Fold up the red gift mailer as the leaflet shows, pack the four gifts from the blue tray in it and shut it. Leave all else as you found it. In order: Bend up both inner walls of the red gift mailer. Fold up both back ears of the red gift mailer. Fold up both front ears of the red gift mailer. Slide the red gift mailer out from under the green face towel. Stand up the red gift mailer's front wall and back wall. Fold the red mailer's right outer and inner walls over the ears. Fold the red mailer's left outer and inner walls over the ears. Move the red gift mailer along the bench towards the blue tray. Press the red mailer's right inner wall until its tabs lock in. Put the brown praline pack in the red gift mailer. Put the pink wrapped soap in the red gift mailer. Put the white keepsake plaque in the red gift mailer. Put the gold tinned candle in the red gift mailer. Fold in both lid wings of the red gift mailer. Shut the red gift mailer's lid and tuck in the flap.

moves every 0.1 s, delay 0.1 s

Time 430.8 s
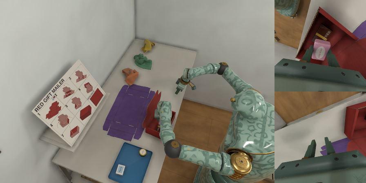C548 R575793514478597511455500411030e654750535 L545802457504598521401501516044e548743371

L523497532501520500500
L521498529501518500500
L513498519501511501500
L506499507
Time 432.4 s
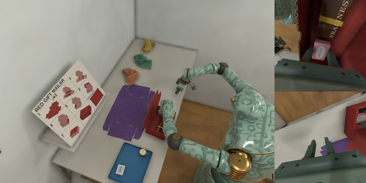C548 R575793514478597511455500411030e654750535 L554820471510598520410501543044e554755388

L500508500500500500510
L500501499500500500509
L500500499
hold
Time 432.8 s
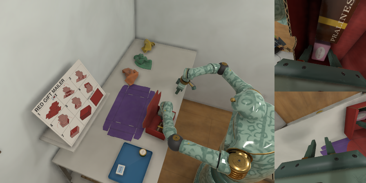C548 R575793514478597511455500411030e654750535 L554823471510598520410501544053e555758388

hold
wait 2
L500477500
L500455500
L499445498500499500500
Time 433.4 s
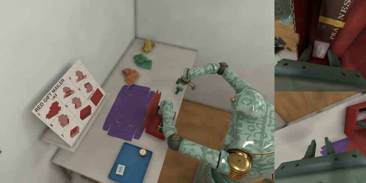C548 R575793514478597511455500411030e654750535 L554817471510597520410501543053e554757388

L497452494500496500503
L489471483500491500500e491477480
L481489471501485501504
L476499464501482501500
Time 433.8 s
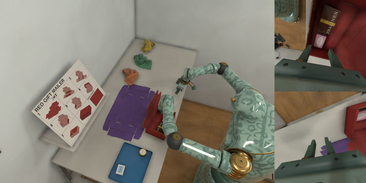C548 R575793514478597511455500410030e654750535 L551802466508597521406500535060e552745383

L476501463501481500503
L476502464501481500500
L476501464501481500503
L476501463500481500500
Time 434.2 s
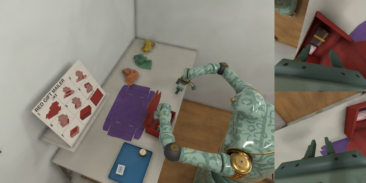C548 R575793514478597511455500411030e654750535 L541803451500597524400499508066e547743367

L477501463500481501503
L476501463501481501500
L476502463501482501503
L476502463501482500500e502494468
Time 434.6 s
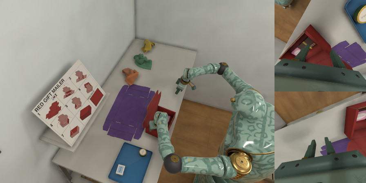C548 R575793514478597511455500410030e654750535 L531803435493597525402498480072e545742352

L476501463501481500503e503494470
L476501463500481501500e504498470
L476502463500481501503e504501473
L475501464501481501500e505500475
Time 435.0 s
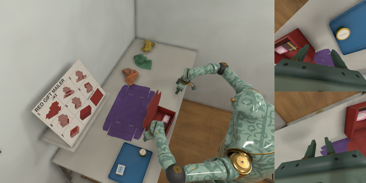C548 R575793514478597511455500411030e654750535 L521804420485596523411497455078e547740339

L474501464501481501500
L472500465501481501500
L470501466501481500500
L466500467501481500500
